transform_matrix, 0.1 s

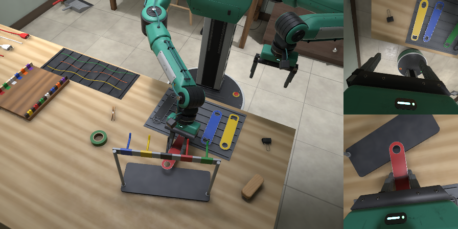R 820 83 41, 43 -4 -90, -8 -100 1, 39. L 529 315 218, 0 0 -100, 0 -100 0, 110. Camera 1309 238 887, -58 -21 -79, -37 93 3
right matrix: 0.900 -0.080 0.428 0.820 -0.069 -0.997 -0.041 0.083 0.430 0.008 -0.903 0.041; gripper: 0.039
left matrix: 1.000 0.000 -0.003 0.529 0.000 -1.000 -0.002 0.315 -0.003 0.002 -1.000 0.218; gripper: 0.110

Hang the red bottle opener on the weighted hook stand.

right matrix: 0.838 -0.052 0.543 0.816 -0.055 -0.998 -0.012 0.085 0.543 -0.020 -0.840 0.069; gripper: 0.025
left matrix: 1.000 0.000 -0.001 0.529 0.000 -1.000 0.000 0.315 -0.001 0.000 -1.000 0.218
